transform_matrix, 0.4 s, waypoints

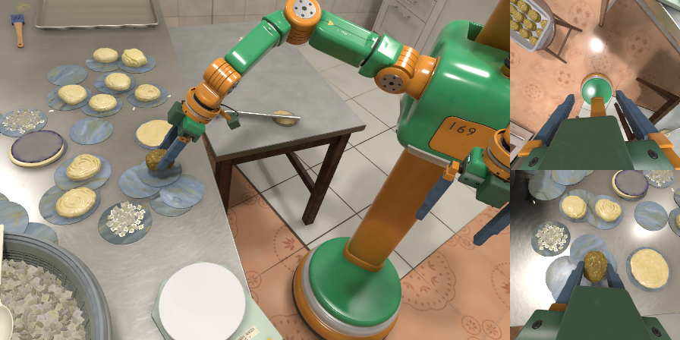R 366 -551 837, 32 -40 -85, -80 -60 -2, 40. L 329 -11 962, 0 0 -100, 0 -100 0, 80. Camera 778 -191 1394, -64 -23 -73, -45 88 12
right matrix: 0.507 -0.799 0.324 0.366 -0.689 -0.601 -0.405 -0.551 0.518 -0.019 -0.855 0.837; gripper: 0.040
left matrix: 1.000 0.000 -0.002 0.329 0.000 -1.000 0.002 -0.011 -0.002 -0.002 -1.000 0.962; gripper: 0.080

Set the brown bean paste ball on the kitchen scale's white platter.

right matrix: 0.576 -0.730 0.369 0.400 -0.628 -0.683 -0.372 -0.506 0.523 -0.017 -0.852 0.859
left matrix: 1.000 0.000 -0.001 0.329 0.000 -1.000 0.001 -0.010 -0.001 -0.001 -1.000 0.962
